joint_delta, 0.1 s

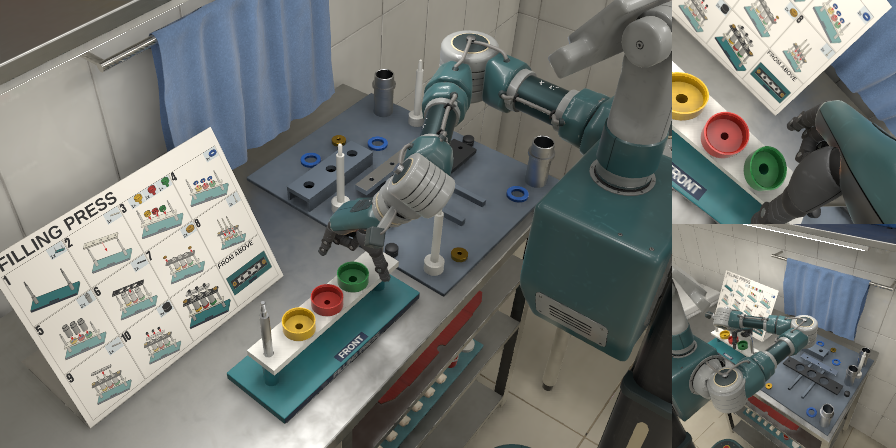R joints 90 8 -91 123 54 -100 103, 386 131 133, 0 -1 -100, 99 15 0, 70, tips 15 -12 123, 15 103 124, 6 43 75, -10 40 66, -21 39 60. Torso joints 631. Base. Camera -165 815 1036, 48 -56 -68, -77 -64 -1

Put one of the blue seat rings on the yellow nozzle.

R504512509487505513472484t500512501i500488501m500500499r500500499l500500500 T513 B500500500
